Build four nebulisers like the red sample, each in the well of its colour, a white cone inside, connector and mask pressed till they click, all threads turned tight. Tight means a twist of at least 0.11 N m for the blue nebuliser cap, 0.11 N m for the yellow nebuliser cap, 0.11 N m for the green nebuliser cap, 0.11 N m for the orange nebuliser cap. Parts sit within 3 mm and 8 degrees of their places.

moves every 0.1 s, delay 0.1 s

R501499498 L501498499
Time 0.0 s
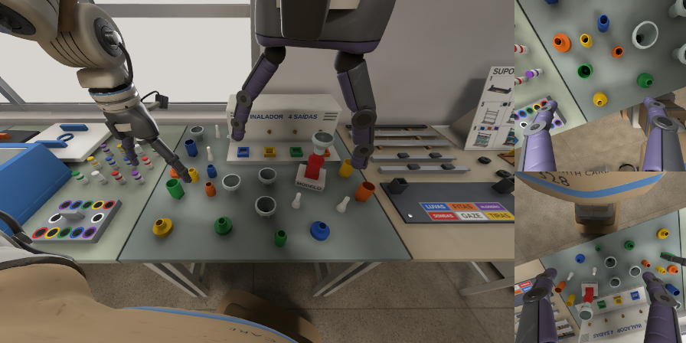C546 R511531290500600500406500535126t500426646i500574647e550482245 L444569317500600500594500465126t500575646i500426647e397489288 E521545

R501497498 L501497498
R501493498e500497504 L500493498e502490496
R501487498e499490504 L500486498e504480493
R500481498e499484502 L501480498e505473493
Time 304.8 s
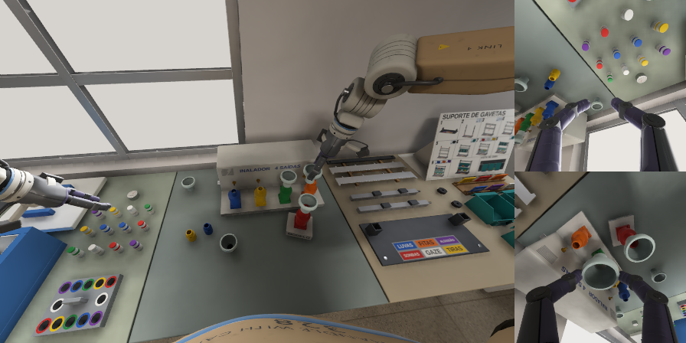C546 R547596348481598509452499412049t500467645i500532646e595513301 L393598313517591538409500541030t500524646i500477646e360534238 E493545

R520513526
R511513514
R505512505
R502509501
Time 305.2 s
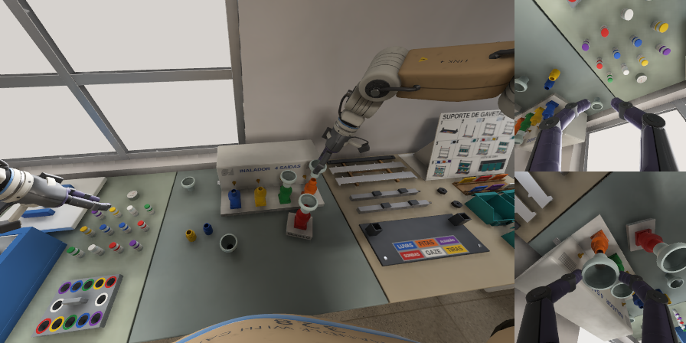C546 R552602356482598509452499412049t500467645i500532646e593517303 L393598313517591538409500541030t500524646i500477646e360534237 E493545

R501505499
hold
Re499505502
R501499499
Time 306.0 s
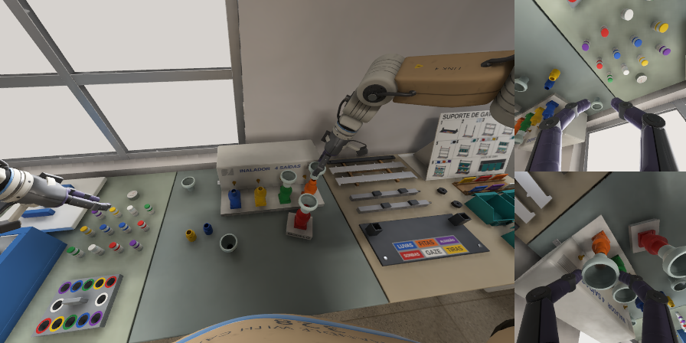C546 R552605356482598510452500412049t500467645i500532646e594519304 L393598313517591538409500541030t500524646i500477646e360534238 E493545

R502507498
R502507498
R501508498
R501508499
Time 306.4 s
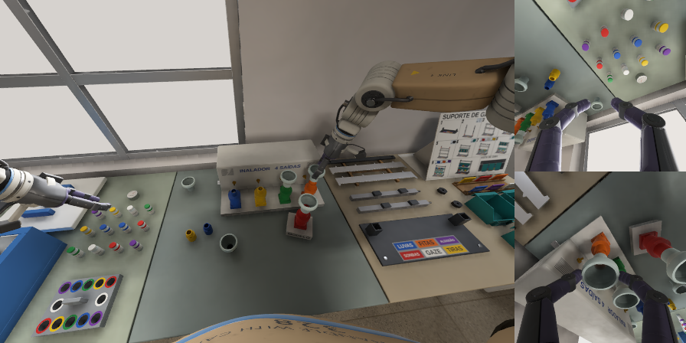C546 R553608356482598510452500412049t500467645i500532646e594521304 L393598313517591538409500541030t500524646i500477646e360534238 E493545

R501507499
R501507498
R501507498
R501506499
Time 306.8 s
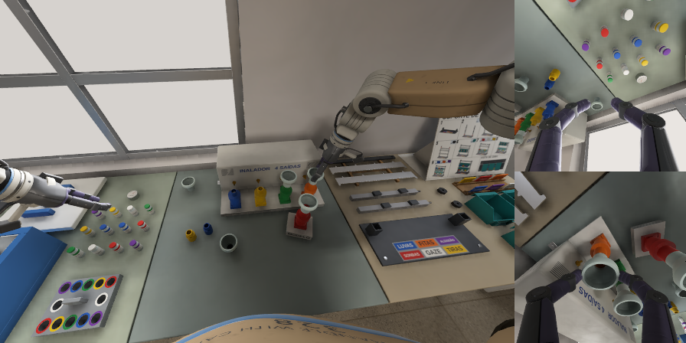C546 R553611356482598510452500412049t500467645i500532646e594523305 L393598313517591538409500541030t500524646i500477646e360534238 E493545

R502508499
R502510499
R502510498
hold
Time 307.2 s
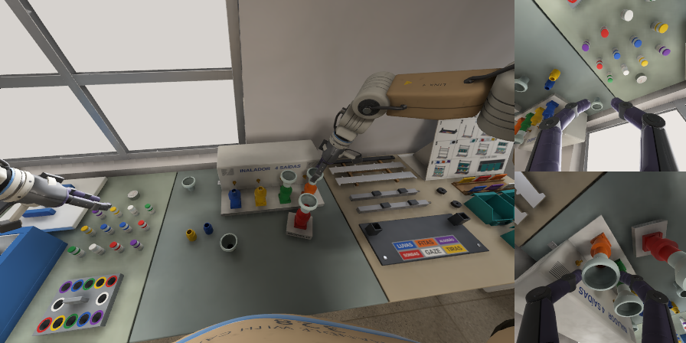C546 R553612357481598511452500412049t500467645i500533645e595524306 L394598314517591539409500541030t500524646i500477646e361534239 E493545

hold
R502506498
R502503498500500500500
R501500499
R501497499t500534487i500451477
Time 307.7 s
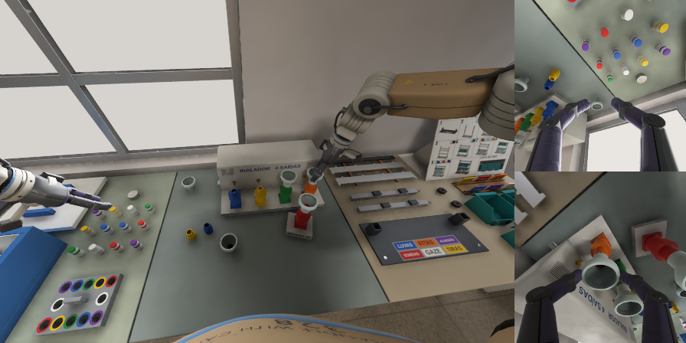C546 R553611356481598510452500412049t500467645i500533645e595524305 L394598314517591538409500541030t500524646i500477646e360534238 E493545

Rt500512497i500481496
Rt500499500i500501500
Rt500497500i500502500
Rt500495500i500504500
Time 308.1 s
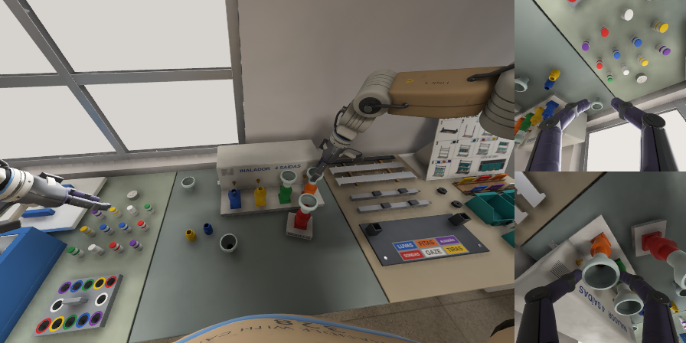C546 R552611356481598510452500412054t500465645i500535646e595523305 L393598313517591538409500541030t500524646i500477646e360534238 E493545

Rt500492500i500507500
Rt500493501
Rt500497501
R501497498i500501501
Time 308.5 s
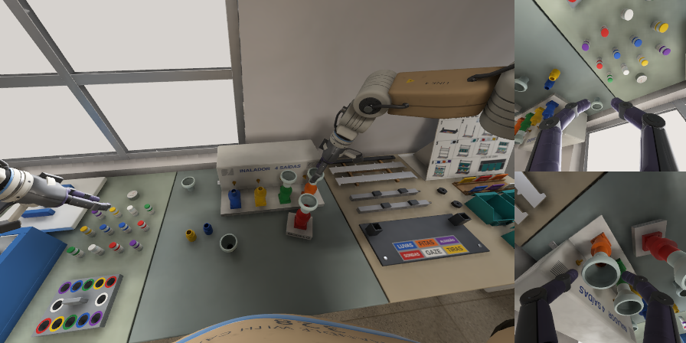C546 R552611356481598510452500412068t500457646i500541646e595523305 L393598313517591538409500541030t500524646i500477646e360534238 E493545

R501492499
R501488499
R500488499
R500490499
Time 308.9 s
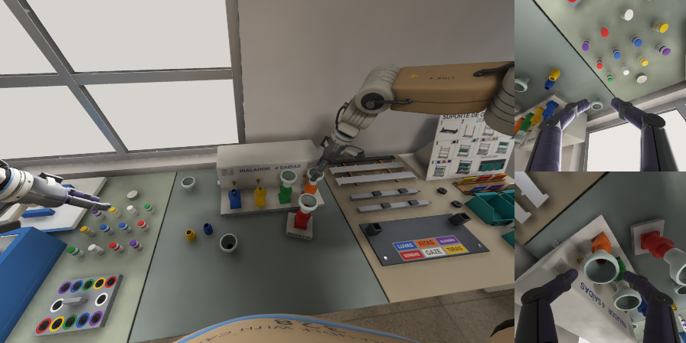C546 R552607356481598511452500412067t500458646i500541647e595521304 L393598313517591538409500541030t500524646i500477646e360534238 E493545

hold
hold
hold
R501499498t500505500i500495499
hold
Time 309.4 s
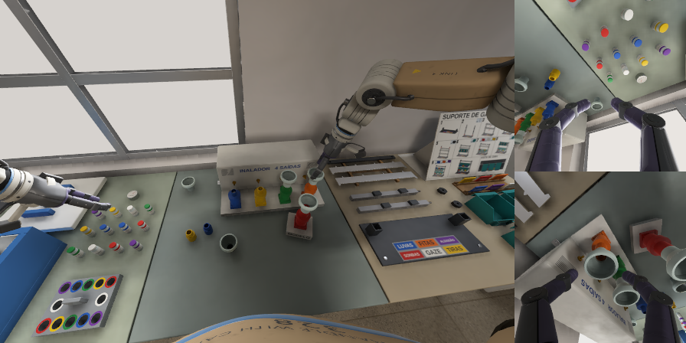C546 R552606356481598510452500412065t500459646i500541647e595521304 L393598313517591538409500541030t500524646i500477646e360534238 E493545

Rt500505500i500495500
Rt500505500i500495500
Rt500505500i500495500
Rt500505500i500495500
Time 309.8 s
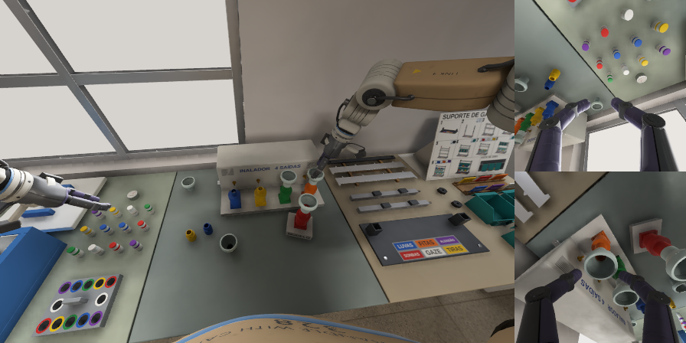C546 R552606356481598510452500412052t500466646i500534646e595521304 L393598313517591538409500541030t500524646i500477646e360534238 E493545

Rt500505500i500495500
Rt500505500i500495500
Rt500505500i500495500
Rt500505500i500495500
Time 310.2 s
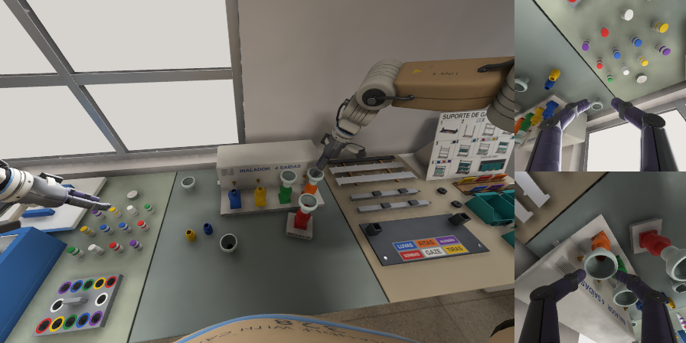C546 R552606356481598510452500412041t500472646i500529646e595521304 L393598313517591538409500541030t500524646i500477646e360534238 E493545

Rt500505500i500495500
Rt500504500i500495500
Rt500504500i500495500
Rt500504500i500495500
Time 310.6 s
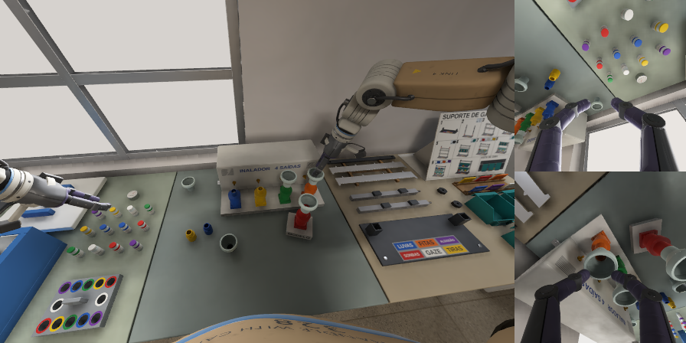C546 R552606356481598510452500412029t500477646i500523646e595521304 L393598313517591538409500541030t500524646i500477646e360534238 E493545

Rt500504500i500496500
Rt500504500i500495500
Rt500504500i500496500
Rt500504500i500496500
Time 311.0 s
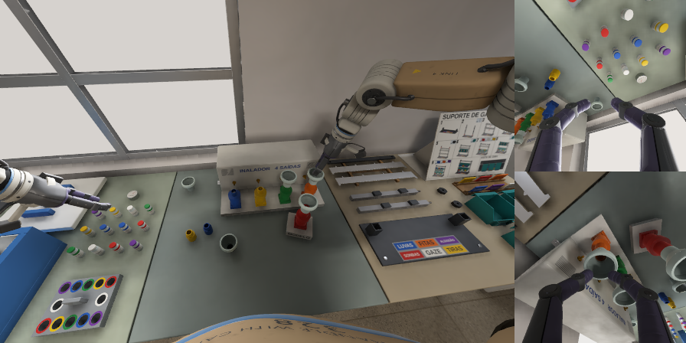C546 R552606356481598510452500412019t500482646i500518646e595521304 L393598313517591538409500541030t500524646i500477646e360534238 E493545

Rt500504500i500495500
Rt500504500
Rt500504500i500495500
Rt500503499i500495498
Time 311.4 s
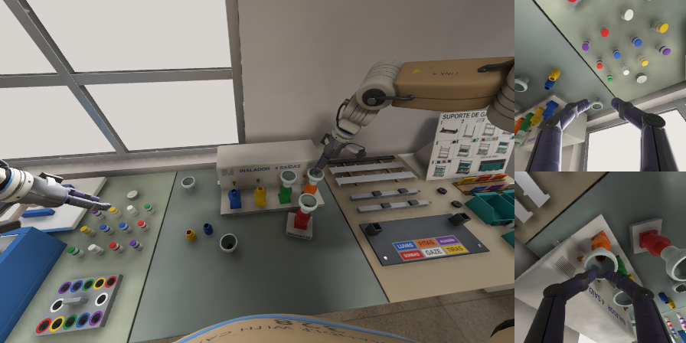C546 R552606356481598510452500412009t500487646i500513646e595521304 L393598313517591538409500541030t500524646i500477646e360534238 E493545

Rt500515493i500478489
Rt500505498i500492497
Rt500512494i500482491
Rt500497502i500504503
Rt500498501i500502502
Rt500496501i500504502
R501500499t500498501i500504502
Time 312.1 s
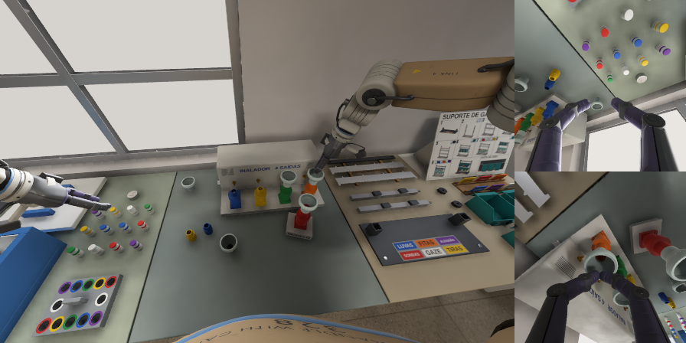C546 R552606356481598510452500412000t500490645i500507645e595521304 L393598313517591538409500541030t500524646i500477646e360534238 E493545

R501504499t500499501i500503501
R501507499
R501507498
R501507498
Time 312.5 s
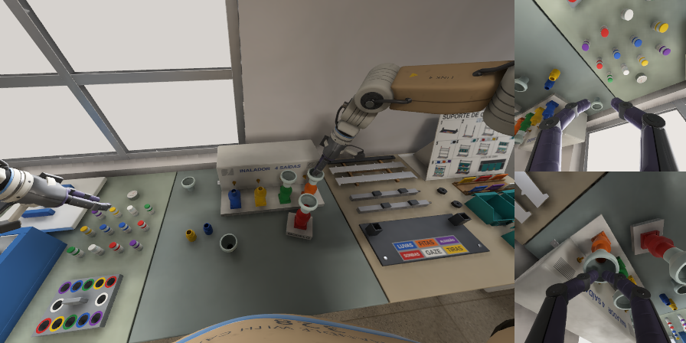C546 R552609356481598510452500412004t500489646i500510646e595522305 L393598313517591538409500541030t500524646i500477646e360534238 E493545

R501508499
R501508499
R501509498
R501510498
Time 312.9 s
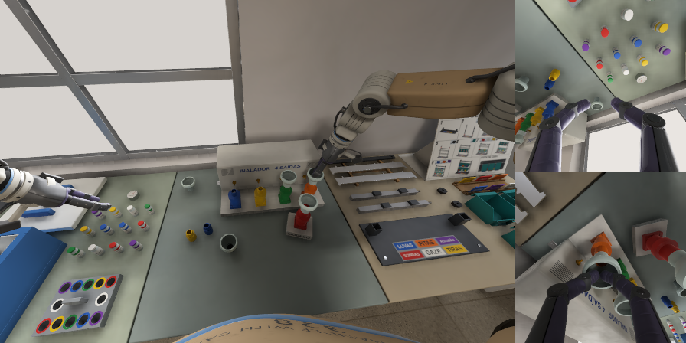C546 R552612356481598511452500412000t500491645i500507645e595524305 L393598313517591539409500541030t500524646i500477646e360534238 E493545

R503513498i500504502
R503514499t500497502i500505503
R504513499t500495502i500506503
Ri500506503
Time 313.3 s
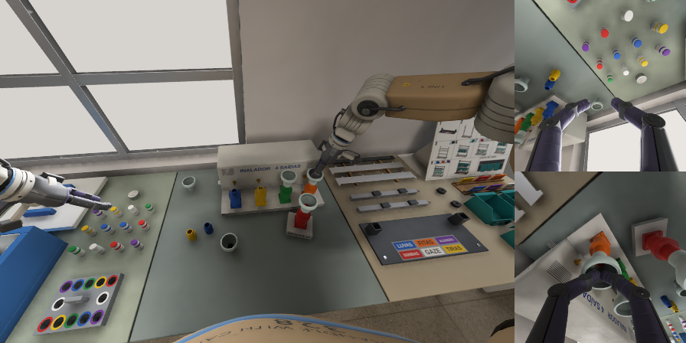C546 R552613357480597510452500412000t500493645i500507645e595525307 L394598314517591539409500541030t500524646i500477646e361534240 E493545

R504513499t500494502i500507503
Rt500493503i500507504
R504509499i500508504
R504502499t500492503
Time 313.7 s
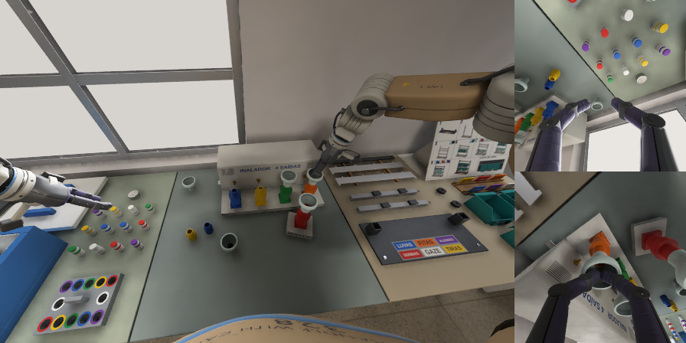C546 R552612357480597510452499412000t500492645i500507646e594525307 L394598314517591538409500541030t500524646i500477646e361534240 E493545

R503495499i500509504 L505500500500501500500t500503500i500496501
R502490498t500492502i500510503 L510504499501502500500
R503482495t500493502i500509503 L519511497502504499500i500497500
R505473491 L530519496502506499500
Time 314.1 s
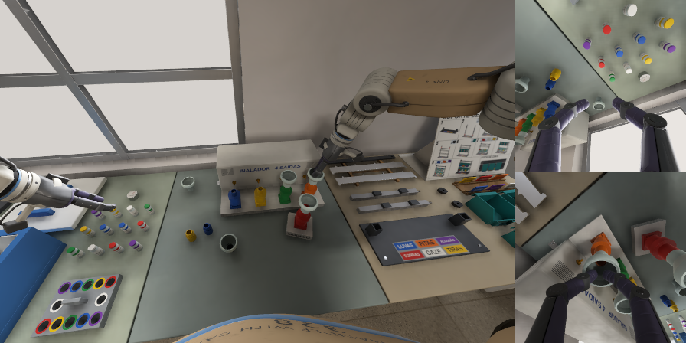C546 R553608355481598510452500412014t500485648i500515649e595522304 L398601313519590539410500544036t500527646i500474647e360535238 E493545

R509473483t500503499i500498499e514482488 L539524497503508499500
R516480473t500505498i500495497e524485483 L543527498503509498500
R520486466t500505498i500494497e529491481 L544528498503509498500
R522490464 L546529499503509498500
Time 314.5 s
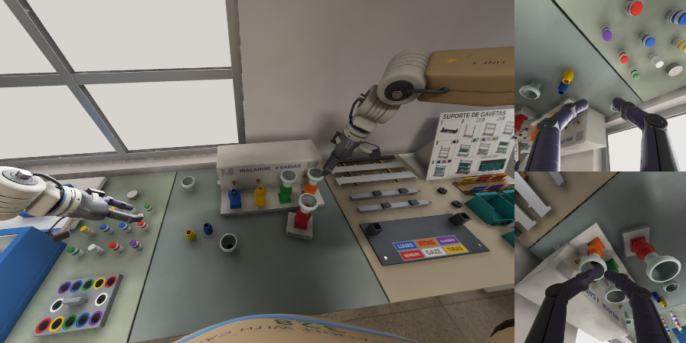C546 R559599345481598511452501412007t500488646i500512647e606516297 L416613313525588539416500555036t500527646i500474646e363540246 E493545

R518494469 L545529498503509498500
R513497478 L544530498503509497500
R507498487 L540528499503509497500
L533526499502507498500
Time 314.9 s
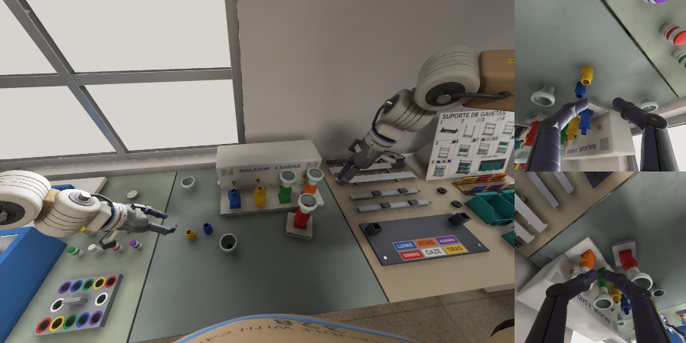C546 R564598336481598511452501412005t500489646i500510647e614516291 L434626313533586539424500565036t500527646i500474646e367548256 E493545

L525523499502505499500
L514518499501503499500
L505512499
L501507498
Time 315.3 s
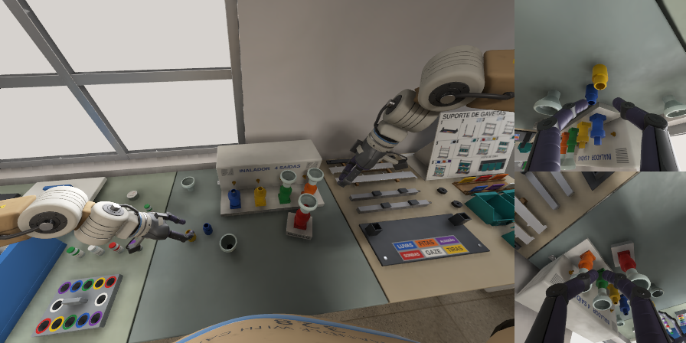C546 R564598336481598511452500412005t500489646i500510647e614516290 L441634313536585538428500569036t500527646i500474646e371554260 E493545

L500504499
hold
hold
hold
hold
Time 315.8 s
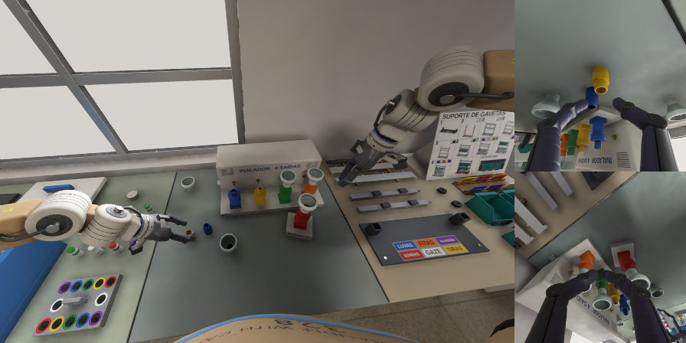C546 R564598336481598510452500412005t500489646i500510647e614516291 L441636313537585538428500569036t500527646i500474646e371555260 E493545

hold
hold
R499498498
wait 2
R500499499
L499499498
L498502498
L497506497501501500500
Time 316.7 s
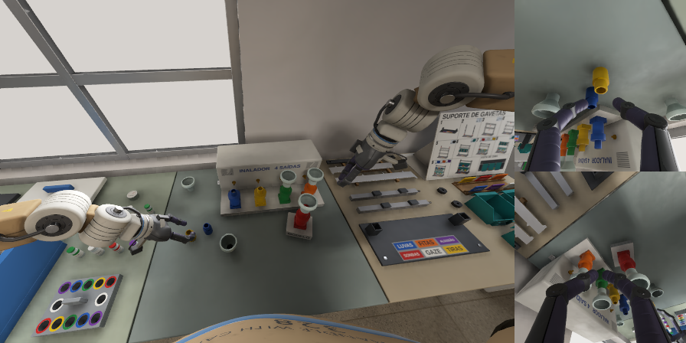C546 R564598336481598510452500412005t500489646i500510647e614516291 L441636313537585538428500569036t500527646i500474646e371556260 E493545

L497510497
L497511498t500496500i500504500
L499509499t500494498i500508498
L500506499t500496500i500503500
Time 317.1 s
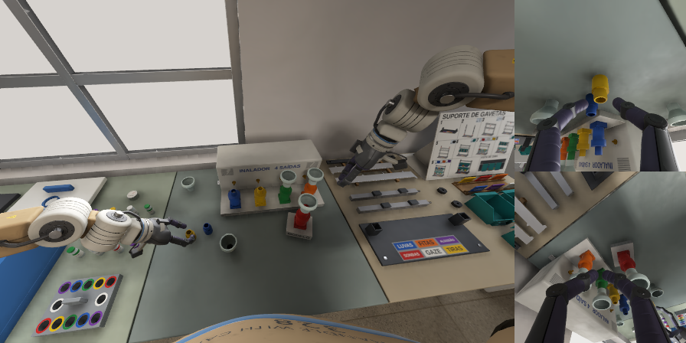C546 R564598336481598510452500412005t500489646i500510647e614516291 L440641313537585538428500570033t500525646i500476646e371558259 E493545

L500503499t500493498i500510497
Lt500501501i500499501
hold
Lt500498501i500501502
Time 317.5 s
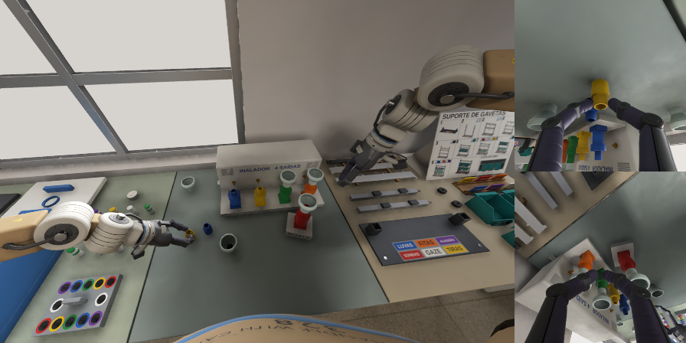C546 R564598336481598510452500412005t500489646i500510647e614516291 L440642313537585538428500570023t500521645i500481645e371559258 E493545

hold
Lt500495500i500504500
Lt500495500i500505500
Lt500496499i500507498
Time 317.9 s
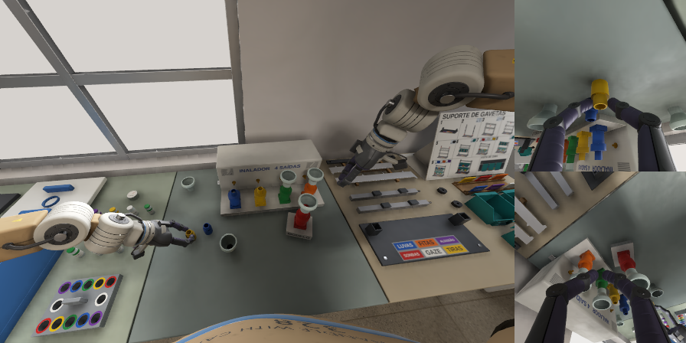C546 R564598336481598510452500412005t500489646i500510647e614516291 L440642313537585538428500570020t500518646i500482647e371559258 E493545

Lt500488495i500519492
Lt500481491i500529485
Lt500479490i500531484
L500498499t500479490i500531484
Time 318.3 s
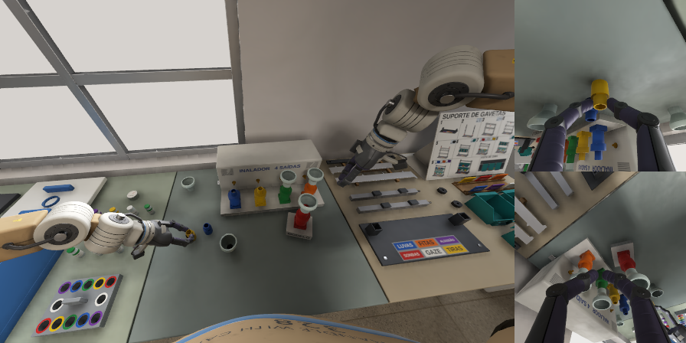C546 R564598336481598510452500412005t500489646i500510647e614516291 L440642313537585538428500570016t500516646i500484646e371559258 E493545

L500492499
L500483499e499489503
L502470500t500482492i500527487e498481505
L505462501t500488495i500518493
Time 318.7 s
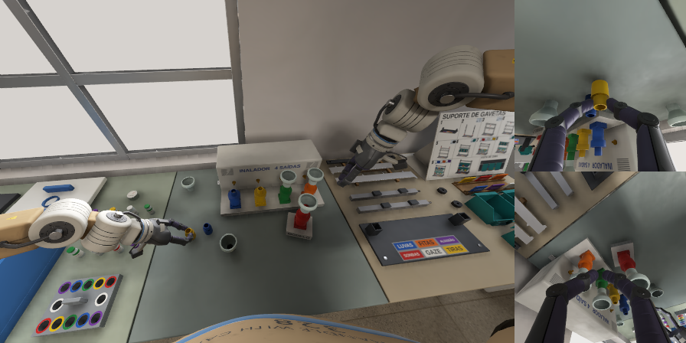C546 R564598336481598510452500412005t500489646i500510647e614516291 L440637313537585538428500570015t500516646i500484646e370554259 E493545

L514462506t500490496i500516494
L524469513t500488495i500519492
L535477519t500489496i500517493
L542483523t500491497i500515495
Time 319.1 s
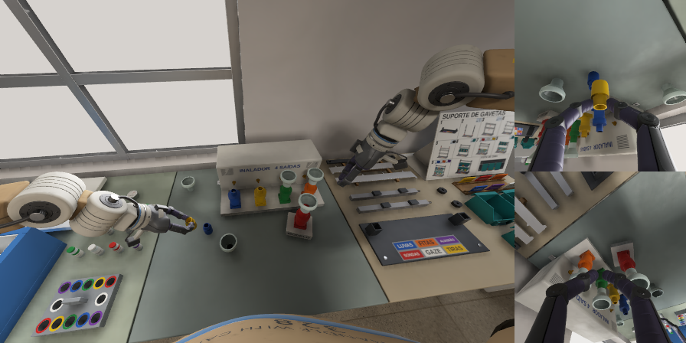C546 R564598336481598511452500412005t500489646i500510647e614516291 L448623317537585539428500570016t500516646i500484646e377548269 E493545

L544486524
L545486524t500490496
L545486524i500515494e544490530
L545486524
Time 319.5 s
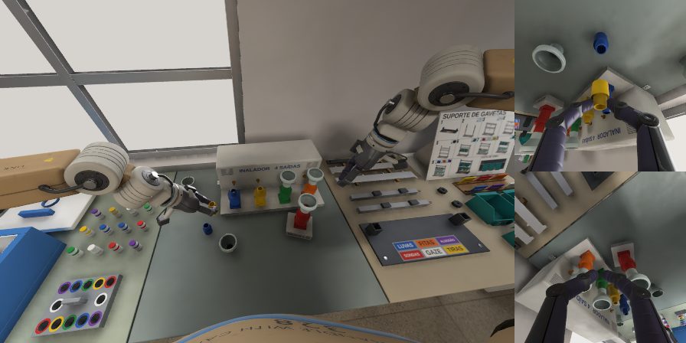C546 R564598336481598510452500412005t500489646i500510647e614516290 L467617328537585538428500570016t500517646i500484647e394544283 E493545

L544486524t500489496i500516493
L544486524t500487495i500520492
L543486524t500485494i500522490
L542486523t500483492i500525488
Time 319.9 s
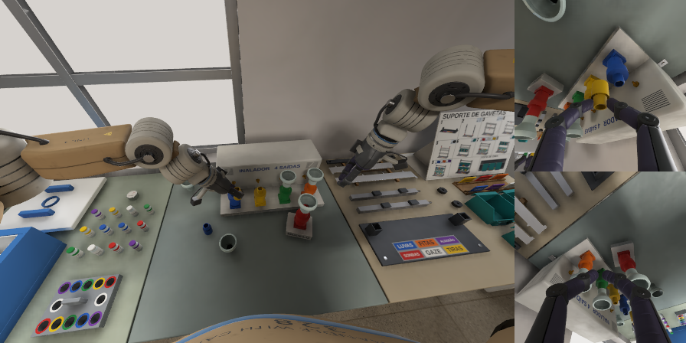C546 R564598335481598510452500412005t500489646i500510647e614516290 L486612339537585538428500570016t500517646i500484647e415541291 E493545

L537490519t500481491i500528486
L528495515t500479490i500531484
L516502509
L506507503t500482492i500527487
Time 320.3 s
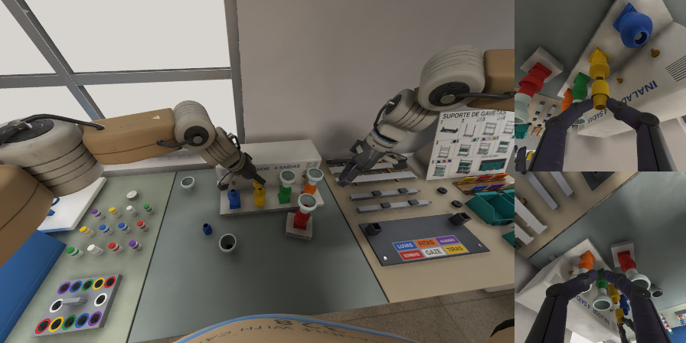C546 R564598335481598510452500412005t500489646i500510647e614516290 L501609348537585538428500570015t500516645i500484646e430540293 E493545

L501507500t500484493i500524488
L499504499t500491497i500515494
hold
L499500498i500514494
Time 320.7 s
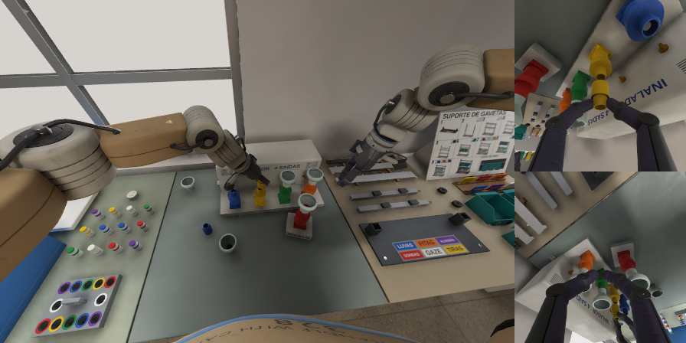C546 R564598335481598510452500412005t500489646i500510647e614516290 L502612349537585538428500570016t500517646i500484646e431542293 E493545

hold
hold
L498498499
hold
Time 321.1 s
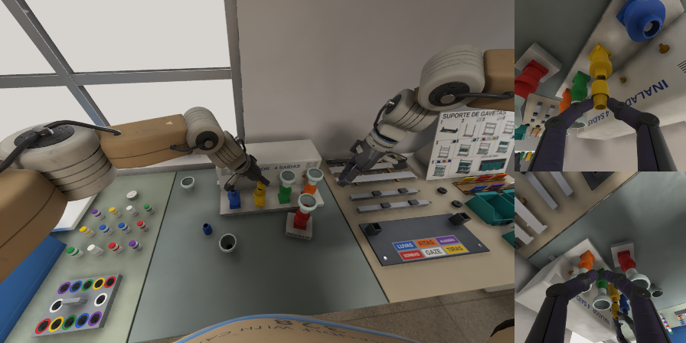C546 R564598335481598510452500412005t500489646i500510647e614516290 L502612349537585538428500570016t500517646i500484646e431542293 E493545

L498498499
L497498498
hold
hold
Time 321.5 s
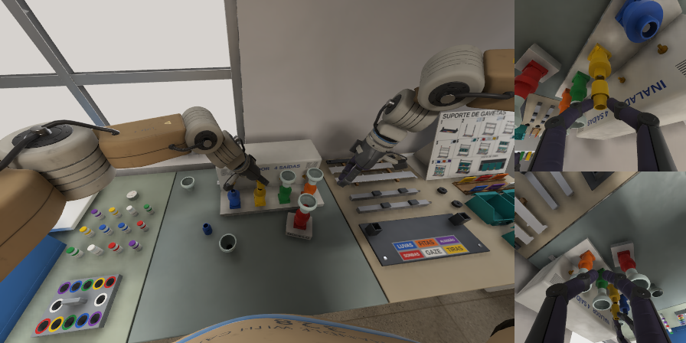C546 R564598335481598510452500412005t500489646i500510647e614516290 L501612349537585538428500570016t500517646i500484646e430542293 E493545

hold
L497502497
L496506497
L497507497
L498507497
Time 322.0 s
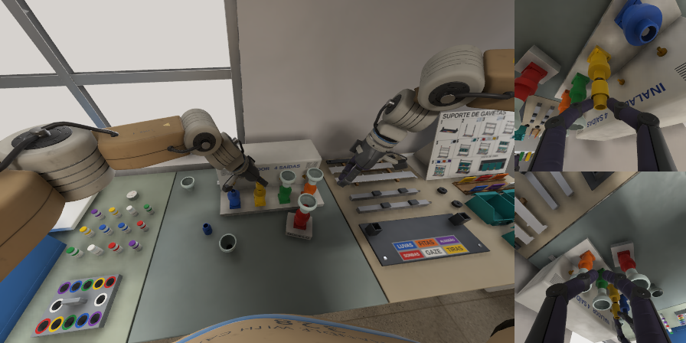C546 R564598335481598510452500412005t500489646i500510647e614516290 L501614348537585538428500570016t500517646i500484646e429544293 E493545

L498509498
L498509499
L499508498
L499510498t500489495i500516494
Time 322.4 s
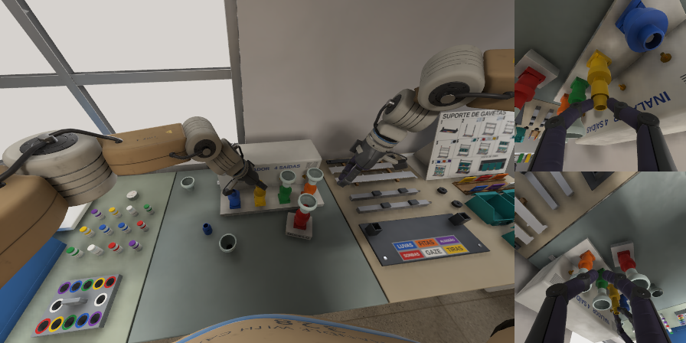C546 R564598335481598510452500412005t500489646i500510647e614516290 L501618348537585539428500570016t500517646i500484646e429546293 E493545

L498513498t500487495i500519493
L499512499t500485493i500522491
L498512499t500483492i500525489
L497514498t500482492i500528487
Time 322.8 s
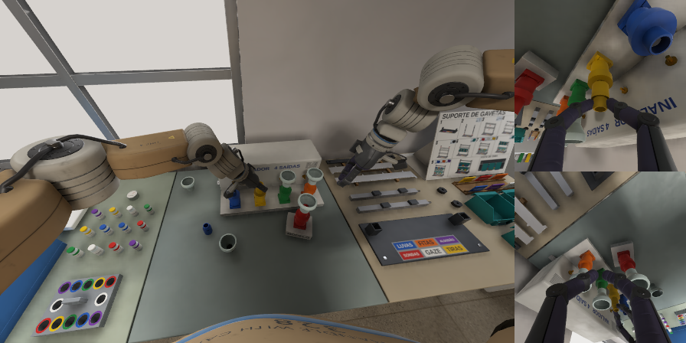C546 R564598336481598511452500412005t500489646i500510647e614516291 L501620349538584539428500570015t500516645i500484646e429548293 E493545

L496514498t500480491i500531485
hold
L497509499
hold
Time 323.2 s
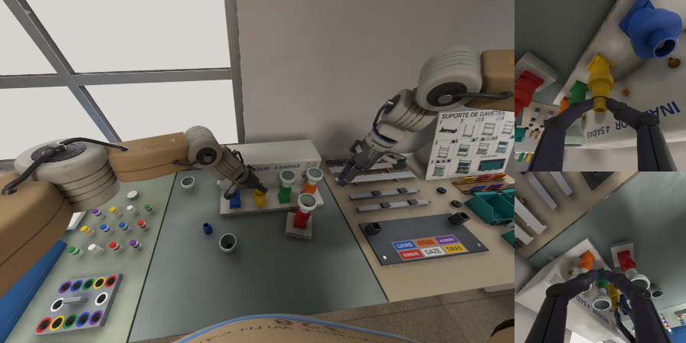C546 R564598336481598510452500412005t500489646i500510647e614516292 L501622349538584539428501570015t500515645i500484645e429549293 E493545

L497508499
L497503499
L497498499t500485494i500524490e505495501
L498498499t500495498i500509497e505494501
L499498498t500502500i500499500
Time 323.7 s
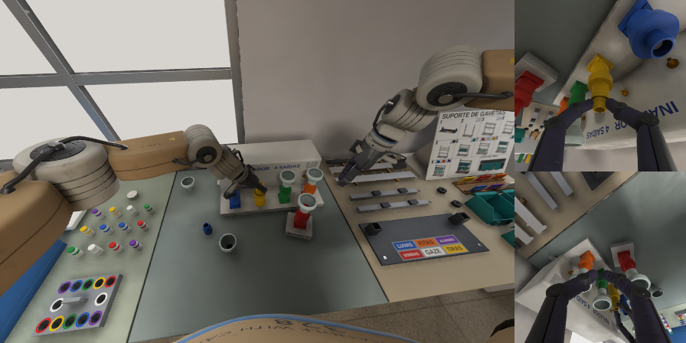C546 R564598336481598510452500412005t500489646i500510647e614516291 L500621348537585538428500570015t500515645i500483646e430547293 E493545

Lt500504500i500497500
Lt500504500i500496500
Lt500503500
hold
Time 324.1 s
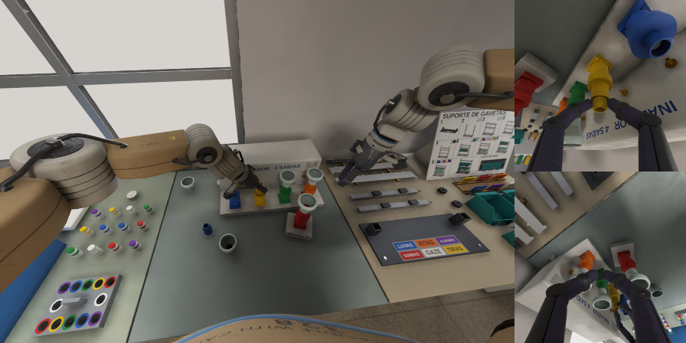C546 R564598335481598510452500412005t500489646i500510647e614516290 L500621348537585538428500570023t500519645i500480646e430547293 E493545

Lt500502500i500498500
L499497498t500506501i500495500
L498492498
L496487497
L490485493499500501500t500502500i500498500
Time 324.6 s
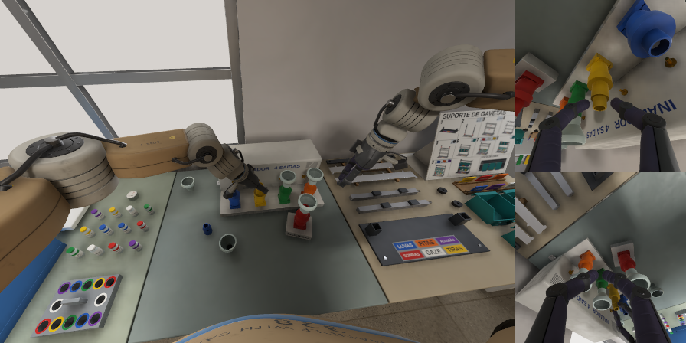C546 R564598335481598510452500412005t500489646i500510647e614516290 L500619348537585538428500570034t500525646i500475646e429545293 E493545

L481488488
L470496481498500502500
L462507476497500503500
L459512474496500503500
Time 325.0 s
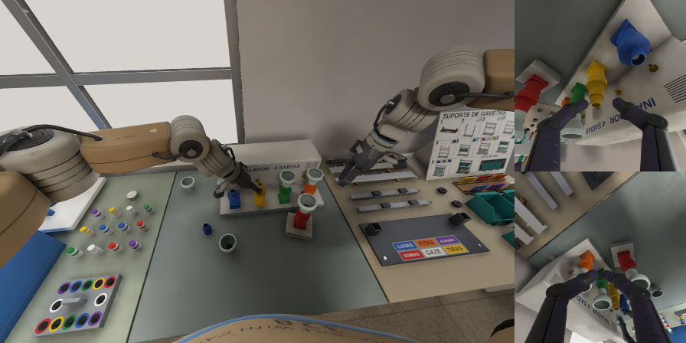C546 R564598335481598510452500412005t500489646i500510647e614516290 L490617342535586537428499569036t500527646i500474646e417544292 E493545

L459514474496500503500
L459514474496500503500
L458515473496500503500
L457515473496500503500e469504486
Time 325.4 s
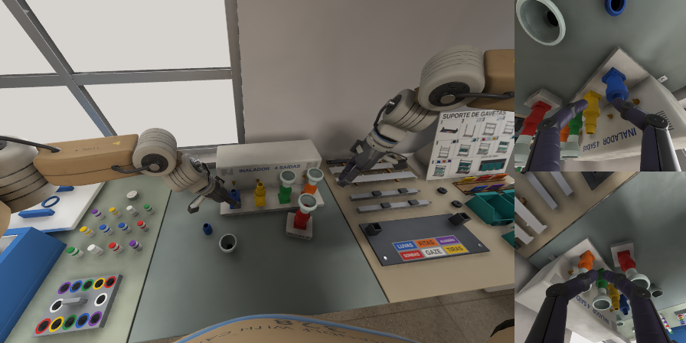C546 R564598335481598510452500412005t500489646i500510647e614516290 L473623331531590532428500569036t500527646i500474646e401547287 E493545

L460514475497500503500e470502485
L465514478497500503500
L473515483497500502500
L484514490
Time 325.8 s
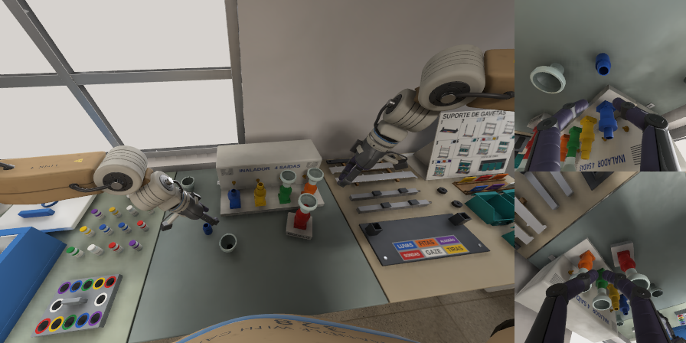C546 R564598336481598510452500412005t500489646i500510647e614516290 L457630321527592528428500569036t500527646i500474646e390548280 E493545

L493512495499500501500
L498508498
L500505499
hold
